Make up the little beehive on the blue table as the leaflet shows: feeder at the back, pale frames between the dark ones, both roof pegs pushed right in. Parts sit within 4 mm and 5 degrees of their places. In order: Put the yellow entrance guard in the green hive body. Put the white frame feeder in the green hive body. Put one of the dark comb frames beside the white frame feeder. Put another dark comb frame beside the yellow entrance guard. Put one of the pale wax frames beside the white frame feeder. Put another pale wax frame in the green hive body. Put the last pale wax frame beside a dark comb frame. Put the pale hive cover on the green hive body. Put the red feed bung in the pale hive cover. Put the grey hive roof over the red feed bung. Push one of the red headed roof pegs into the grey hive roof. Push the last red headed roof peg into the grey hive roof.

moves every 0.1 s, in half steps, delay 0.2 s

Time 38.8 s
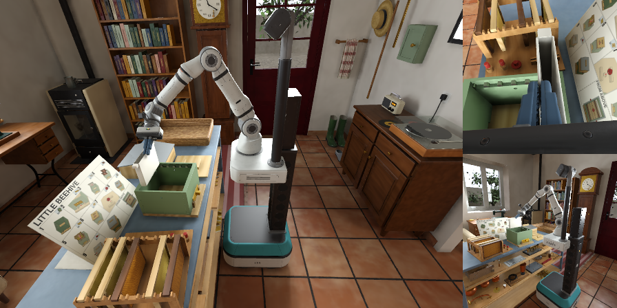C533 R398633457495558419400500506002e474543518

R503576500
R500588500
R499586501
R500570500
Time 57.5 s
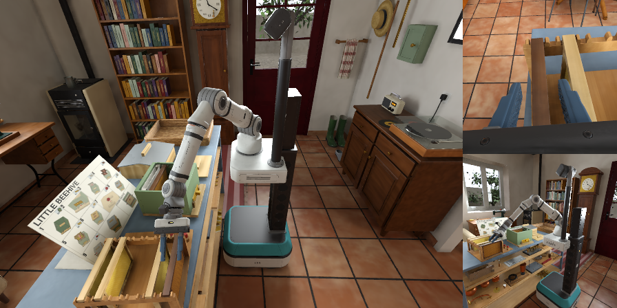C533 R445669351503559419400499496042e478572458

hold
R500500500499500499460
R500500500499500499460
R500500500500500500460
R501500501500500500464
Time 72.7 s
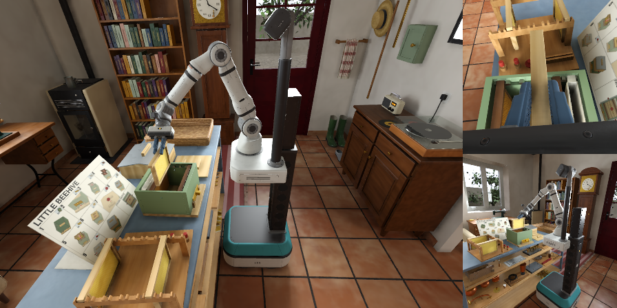C533 R412631456495559419400500506019e485538519

R501534501
R500560500499502499500
R500578500
R500590500499502501500
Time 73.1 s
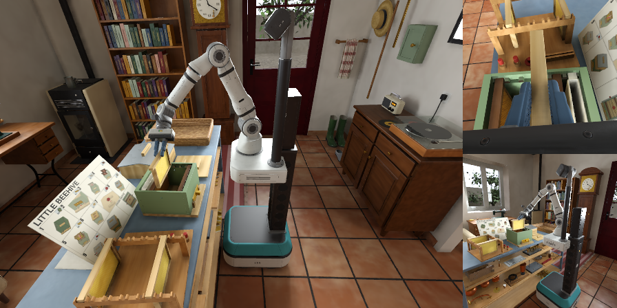C533 R412637456495558419400500506019e481539518

R500588500
R500570500
R500550500
R500526500
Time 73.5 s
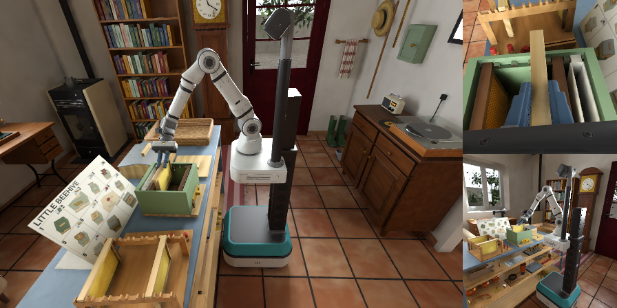C533 R412654456494558418400500507019e469546516

R501510501
hold
hold
hold
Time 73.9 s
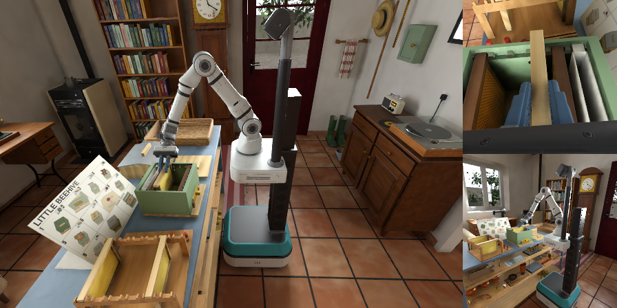C533 R412658457494558419400500507019e467547515

R500510500504500499500
R500520500510500499500
R500522500
R500518500
R501512501
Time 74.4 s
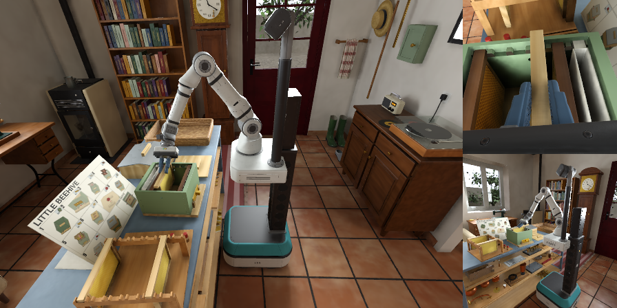C533 R412660456494561421400500507019e466548515

R501506499
R500502497
R500502497
R500506500497500500500
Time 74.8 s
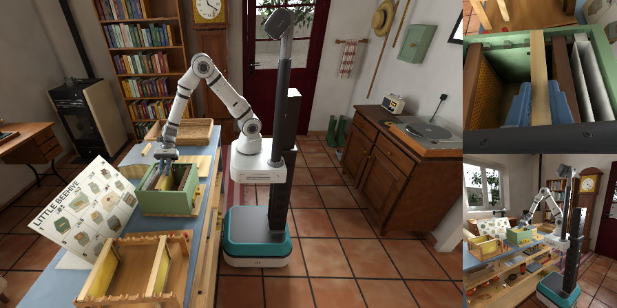C533 R412663456494561421400500507019e465549514

R500510500494500500500
R500516500
R500516500
R501516501
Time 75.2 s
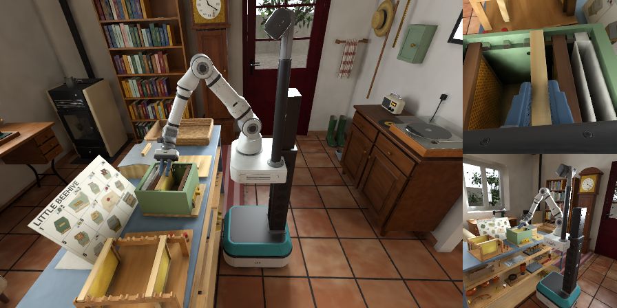C533 R412664456494560420400500507019e462550514

R501516501
R500512500497500500500
hold
R500504500
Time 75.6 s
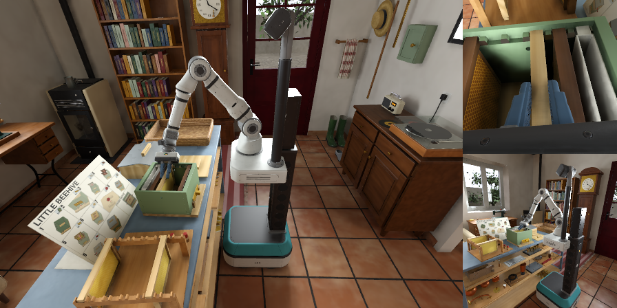C533 R412667456494558419400500507019e460552514

hold
hold
R500500500
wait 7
R500500500500500500510
R500500500500500500505
hold
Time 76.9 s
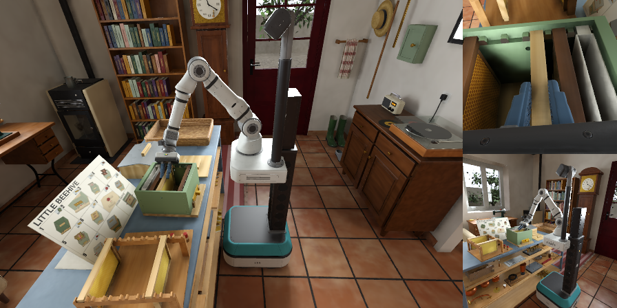C533 R412667456494558419400500507019e460552514

hold
hold
hold
R500496500
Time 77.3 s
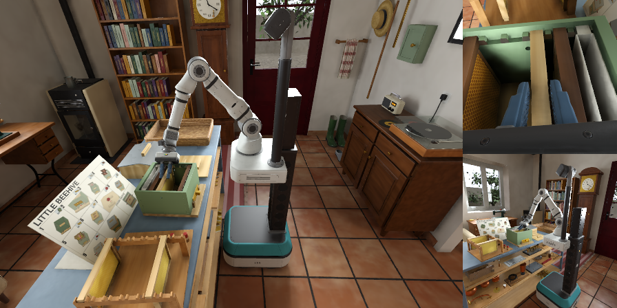C533 R412667456494558419400500507024e460552514

R500482500
R500464497500500500518
R499446487501500501500
R494438470
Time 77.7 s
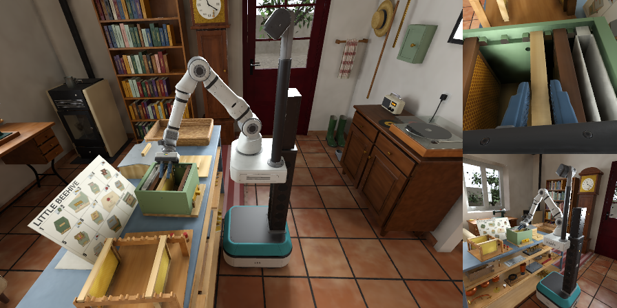C533 R412665456494558419400500507024e462550514

R482442434501498501500
R473454399
R466466373500496503500
R464474366498496504500
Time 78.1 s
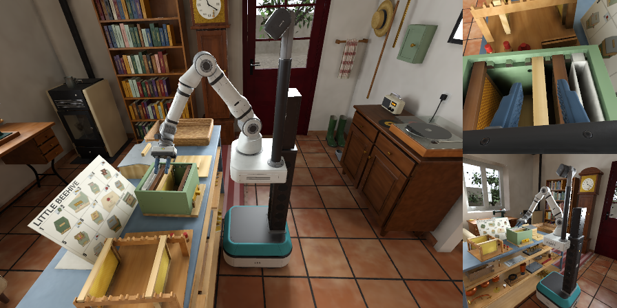C533 R409653444494559420400499506042e468547510

R464480363498496504500
R463486362498496504500
R463492362
R462496363500496503500
